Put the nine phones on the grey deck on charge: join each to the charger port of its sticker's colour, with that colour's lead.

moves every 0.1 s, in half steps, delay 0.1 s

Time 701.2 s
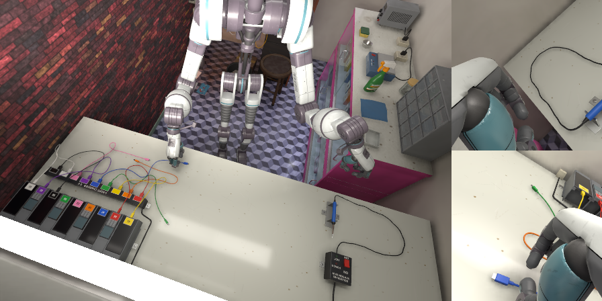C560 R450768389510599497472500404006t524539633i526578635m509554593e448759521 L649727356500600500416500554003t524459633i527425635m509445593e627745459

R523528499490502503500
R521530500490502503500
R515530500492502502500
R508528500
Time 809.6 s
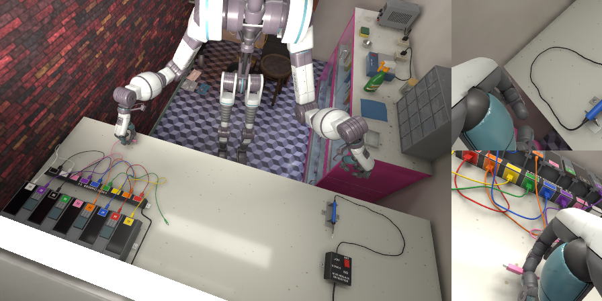C560 R379771421510599495454500411000t524549634i528566636m509556579e432750544 L649727356500600500416500554003t524459633i527425635m509445593e627745459

R488478483
R475458468t502507496i502493495
R464438450
R455432436
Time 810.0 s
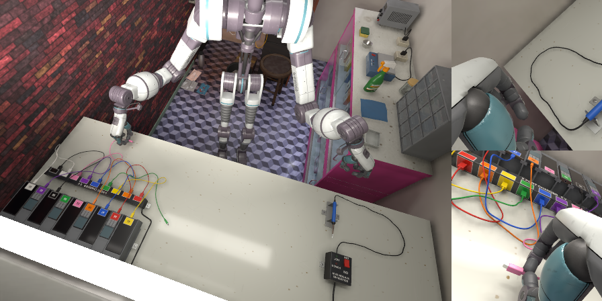C560 R376765416510599495454500411000t524549634i528566636m509556579e428749540 L650727356500600500416500554003t524459633i527425635m509445593e627745459

R452432427i501492496
R455440422500508500500e452474410
R460454422500526500500t501508496e476486407
R462470417501546502500t501509496i501491495e497494401
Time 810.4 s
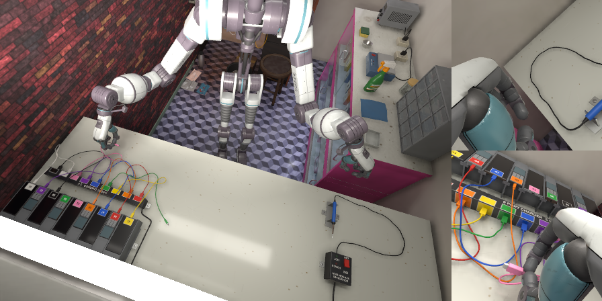C560 R366751400510599495450501413000t524549634i528566636m509556579e416743522 L649727356500600500416500554003t524459633i527425635m509445593e627745459

R462482409501566504500t502511495i502489494
R461486401499582504500t502512494i502488493
R463498400499590504500t503513493i503487492
R468508401501592504500t501514492i500486491
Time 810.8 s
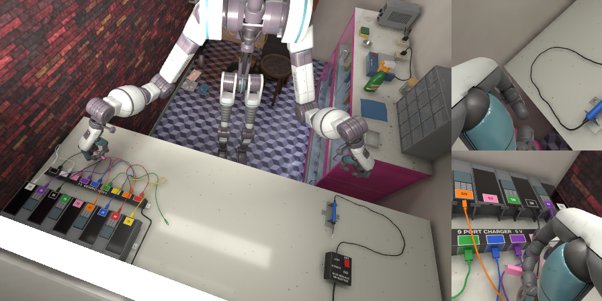C560 R357747380507599492414502449000t526549634i533564636m509556579e417741497 L649727356500600500416500554003t524459633i527425635m509445593e627745459

R472518402501592504500t501515491e539462346
R478532408501588504500i502486491e526446360
R484556421501580504500e534446372
R490568432502566506500e538444386
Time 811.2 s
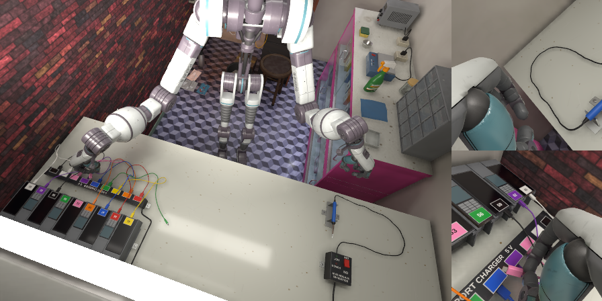C560 R351752360502600491401503512000t523549634i528565636m509556579e424733465 L650728356500600500416500554003t524459633i527425635m509445593e627745459

R493560435501544504500
R488534441501524504500
R488522454
R493516469499502502500
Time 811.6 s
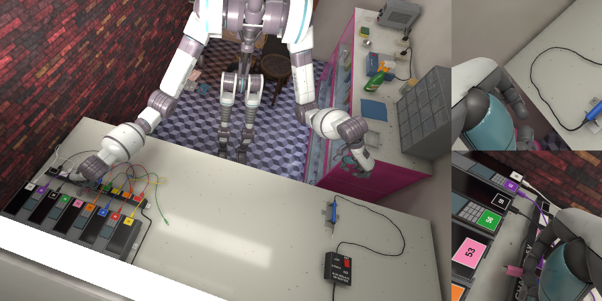C560 R349762347498600493408501539000t524549634i529565636m509556579e429720444 L649727356500600500416500554003t524459633i527425635m509445593e627745459

R497508484
Rt503514492
Rt502510495i501490494
Rt502507496i501493495
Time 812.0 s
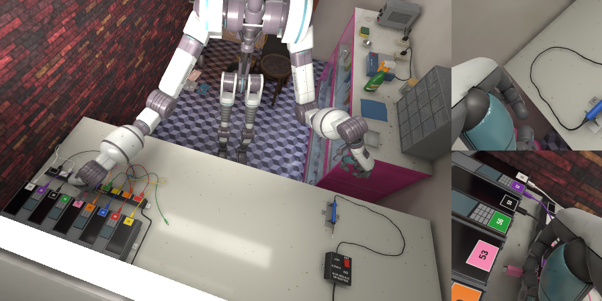C560 R348764344497600492408500540000t524549634i529565636m509556579e429715439 L649727356500600500416500554003t524459633i527425635m509445593e627745459

R500500500500500500500t502507496
hold
R500500500
hold
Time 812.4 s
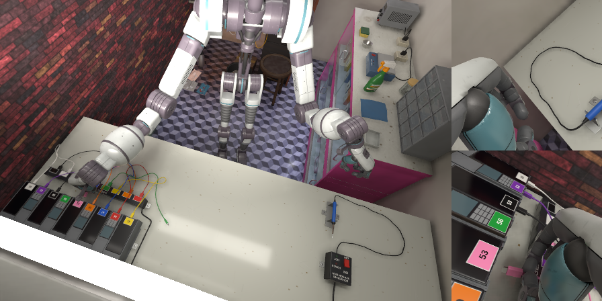C560 R348764344497600492408500540000t523549634i529565636m509556579e429715440 L649727356500600500416500554003t524459633i527425635m509445593e627745459

R501496498498508501500
R505482490496522501500
R505476482496526501500
R499484475498516501500t502508496
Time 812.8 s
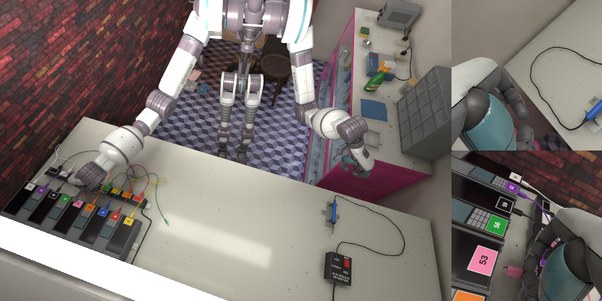C560 R348761342496599490413501549000t523549634i529565636m509556579e430713437 L649727356500600500416500554003t524459633i527425635m509445593e627745459

R494498473
R491502478
R491502486t502509496i501491495
R493506490t502510495i501490494
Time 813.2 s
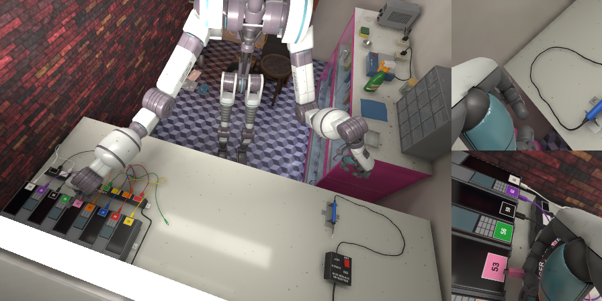C560 R347760338495599490415501553000t523549633i529566636m509556579e430702430 L649727356500600500416500554003t524459633i527425635m509445593e627745459

R493510492t503511494i501489493
R493512492t504512494i502487493
R492512494t504514493i503486492
R491510492i503485491
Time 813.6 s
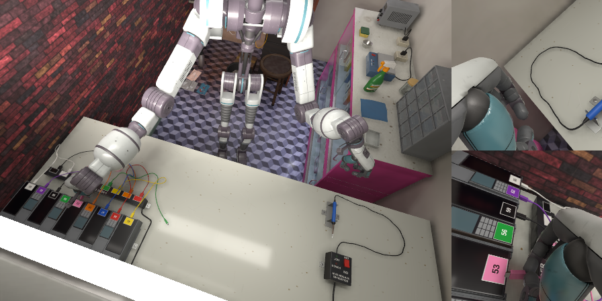C560 R346761338495599490415501553000t522550633i528566636m509556579e429702430 L650727356500600500416500554003t524459633i527425635m509445593e627745459

R493506492t504514492
hold
hold
hold
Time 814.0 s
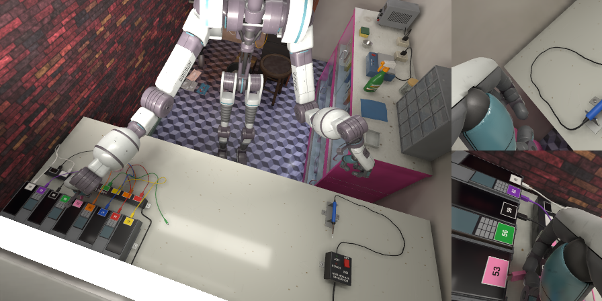C560 R345762338495599490415501552000t521551633i528566636m509556579e429702430 L649727356500600500416500554003t524459633i527425635m509445593e627745459

R501502498
R505502503
R509500508
R510498514
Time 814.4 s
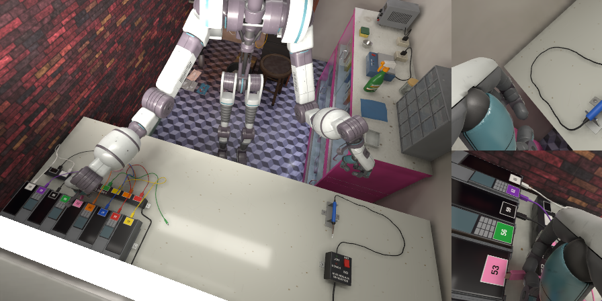C560 R346762339495599490415501552000t522550633i528565636m509556579e429705431 L650727356500600500416500554003t524459633i527425635m509445593e627745459

R510498518
R508498519t504510494i502489493
R504498511t504506497i501493496
R501500504
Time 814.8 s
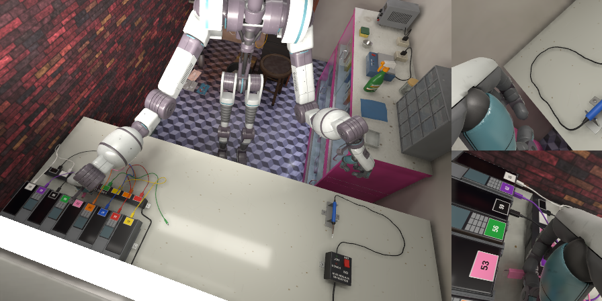C560 R348761343495599490415501552000t521550633i528565636m509556579e430710435 L649727356500600500416500554003t524459633i527425635m509445593e627745459

Rt504507497
hold
hold
hold
hold
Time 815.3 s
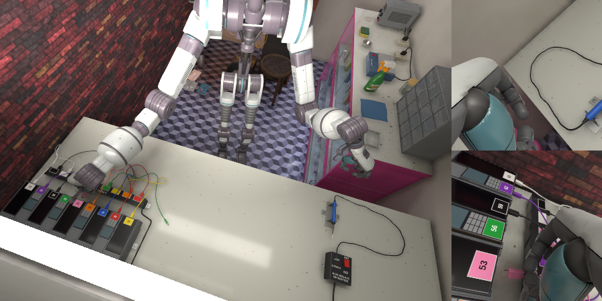C560 R348762343495599490415501552000t522550634i529565636m509556579e430710435 L649727356500600500416500554003t524459633i527425635m509445593e627745459

hold
hold
hold
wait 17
R498486501501500502500
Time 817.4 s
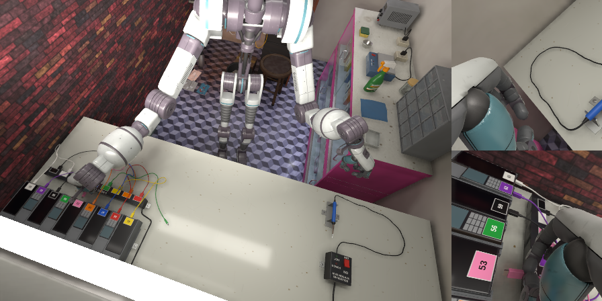C560 R348761343495599490415501552000t522550634i529565636m509556579e430710435 L649727356500600500416500554003t524459633i527425635m509445593e627745459

R497474503504498505500
R499476502505494511500
R502486501508492519500
R504492499511490524500t504508496i501492495
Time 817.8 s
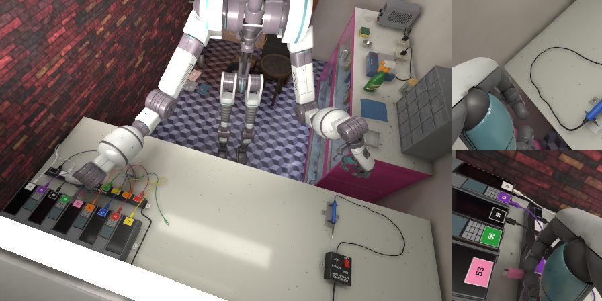C560 R347757343490599493413495550000t522550634i529565636m509556579e430711436 L649727356500600500416500554003t524459633i527425635m509445593e627745459

R504492499512490526500t504507496i501493496
R504492499510490526500
R504494501508490525500t504508496i501492495
R504496501508490525500
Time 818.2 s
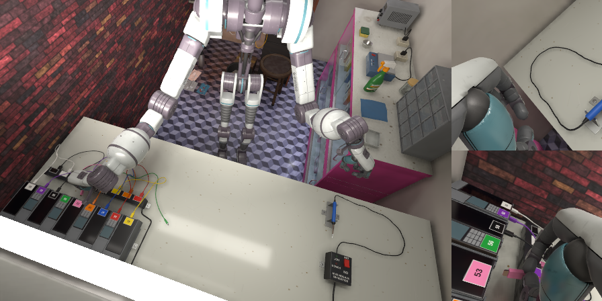C560 R347755343471596499413474542000t522549634i529565636m509556579e431716439 L649727356500600500416500554003t524459633i527425635m509445593e627745459

R504496499508490527500t503507496i500493496
R504496499508488527500t504508496i501492496
R504494501508488525500t504507497i501493496
R502494501508490525500t504508496
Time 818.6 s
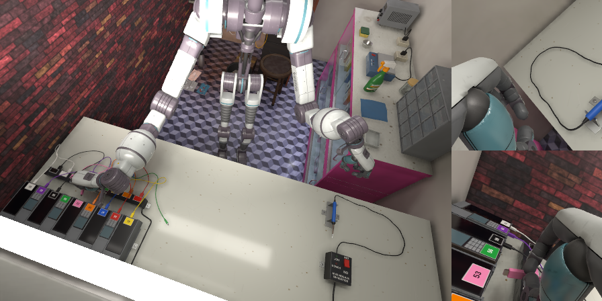C560 R347754343453588501417456533000t521549634i528565636m509556579e432721443 L649727356500600500416500554003t524459633i527425635m509445593e627745459

R502494501506490525500
R502494501506490525500
R502494501505492522500i502492495
R501496502502494514500i502493496
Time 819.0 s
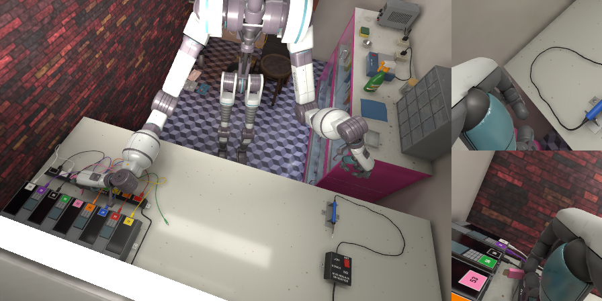C560 R347752344438578501424439525000t521549634i528565636m509556578e431725448 L649727356500600500416500554003t524459633i527425635m509445593e627745459

hold
Rt503507496
Ri500493496
hold
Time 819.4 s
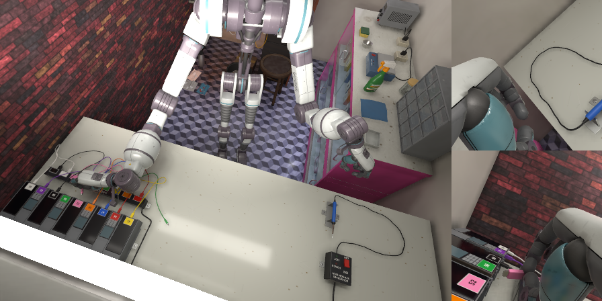C560 R347751344435576500427436523000t522549634i529565636m509556579e430726450 L649727356500600500416500554003t524459633i527425635m509445593e627745459

hold
hold
hold
R504504507498504486500
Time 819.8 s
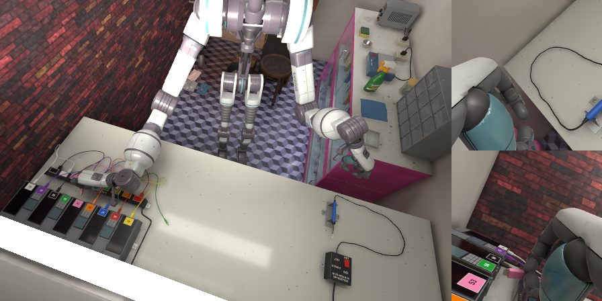C560 R347751344435576500426436523000t521549633i528565636m509556579e430726450 L649727356500600500416500554003t524459633i527425635m509445593e627745459

R507508515494506473500
R506506519491508465500t504508497
R504508520492510461500
R503506516492510459500t504509496i502492495e496490489
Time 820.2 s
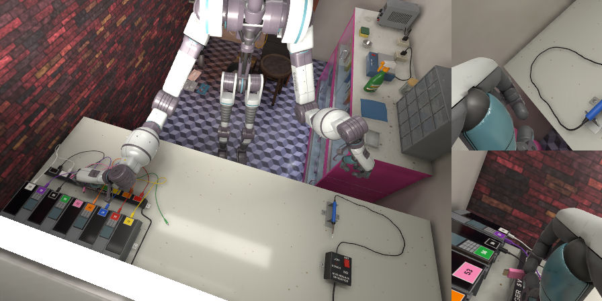C560 R348753347451587500417453529000t521549633i528565636m509556578e431727451 L649727356500600500416500554003t524459633i527425635m509445593e627745459

R502506514490510459500t504510495i502491494
R500508515490510459500t504512494i502489493
R500508513490510459500t504513493i502488492
R498508513488510460500t504514493i502487492
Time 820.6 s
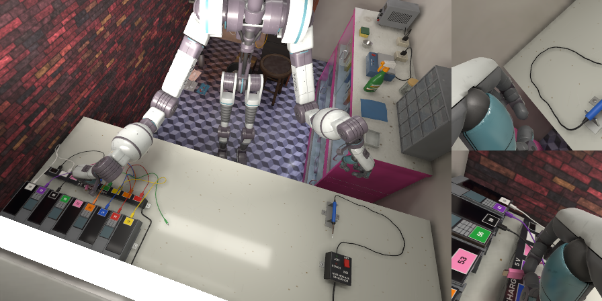C560 R350756350480598495409483538000t522549633i528565636m509556579e430725449 L649727356500600500416500554003t524459633i527425635m509445593e627745459

R498512515488510460500t505515492
R498516515486510460500t505513493i503488492
R498516513486510460500t504514493i502487492
R498520513486510462500t505514492i503486491
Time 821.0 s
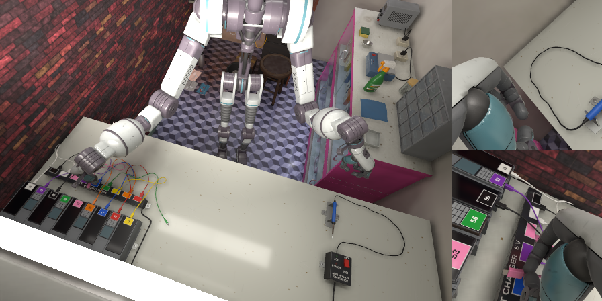C560 R351759353512598484413518546000t521550633i528565636m509556579e430722445 L649727356500600500416500554003t524459633i527425635m509445593e627745459

R496524514488508468500
R500528513492504481500t504513493i502488492
R501526510496502493500t504509496i501492495
R502522506t504507497i501493496
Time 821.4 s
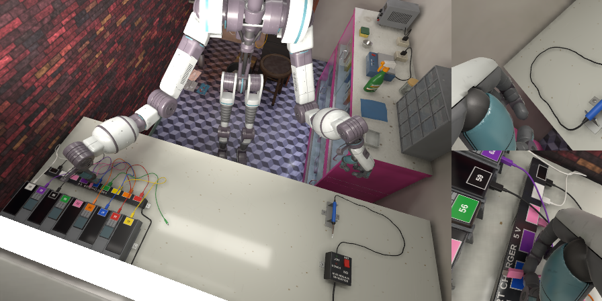C560 R352764355527594477419535547000t522550633i528565636m509556579e429721445 L649727356500600500416500554003t524459633i527425635m509445593e627745459

R499516502
R497514503
R495512504
R492514502t504509496i501492495
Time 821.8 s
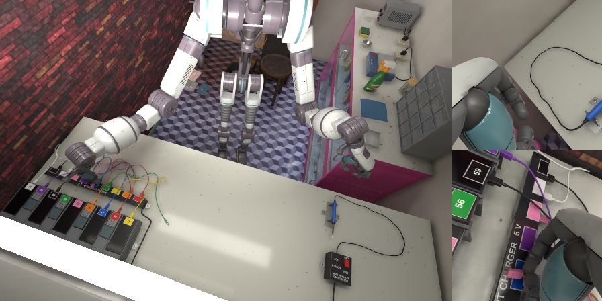C560 R352767355527594477419535547000t521549634i528564636m509556579e429722446 L650727356500600500416500554003t524459633i527425635m509445593e627745459

R492516502502500501500t504510495i501491494
R496516501508500512500t504512494i502490493
R500514500512500526500t504514494i502490493
R508512498514500531500t505515493i503489492
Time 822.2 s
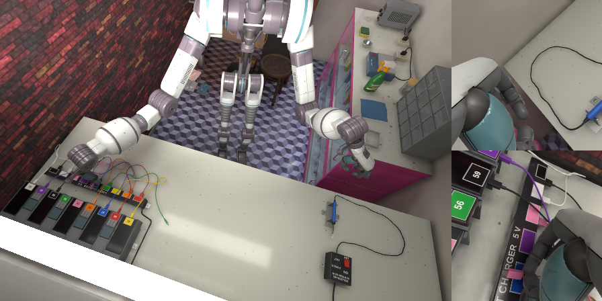C560 R351767356519596480417527548000t521548633i528563636m509556578e429722447 L650728356500600500416500554003t524459633i527425635m509445593e627745459

R511510495514500533500t505516492i502488491
R514508491514500531500t504515492i501487491
R515506493513500528500
R511498495509500516500
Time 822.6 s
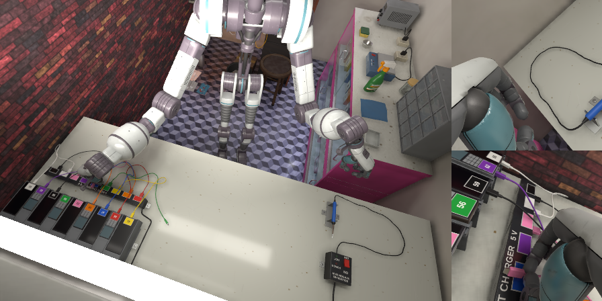C560 R352768356493599491413499550000t522549633i529564636m509556578e433727449 L649727356500600500416500554003t524459633i527425635m509445593e627745459

R505492496504500507500
R499480498
R500474500
R500480500
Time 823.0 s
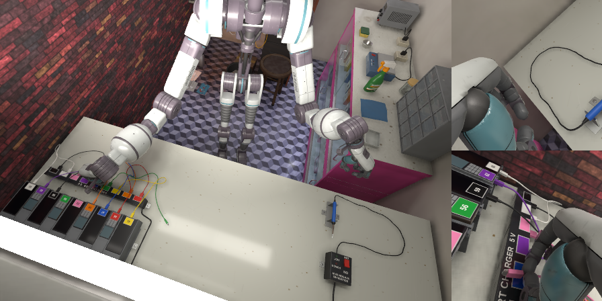C560 R352765355490599493413495550000t522549633i529564636m509556578e433727448 L649727356500600500416500554003t524459633i527425635m509445593e627745459

hold
R500500500
hold
R500500500499500498500
